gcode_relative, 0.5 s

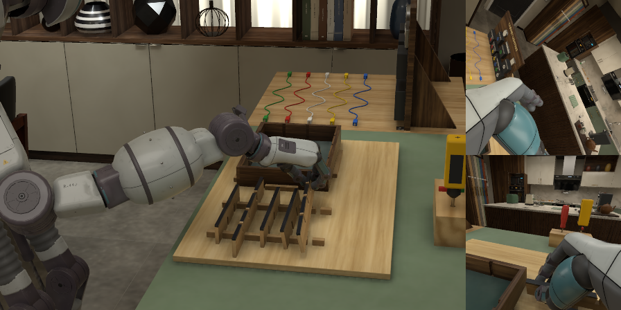R 814 1 71, 13 52 -85, 97 10 21, 3, tips 22 45 153, 30 67 155, 6 69 154. L 678 141 656, 84 -49 -21, -38 -83 40, 119, tips 21 14 152, 30 -130 154, 6 -130 154. Camera 1195 -1586 807, -31 87 -38, 95 32 -3

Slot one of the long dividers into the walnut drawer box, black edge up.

T1 G91 G1 X14.5 Y1.4 Z-3.3 A-1.1 B10.1 C-0.2 S0.0
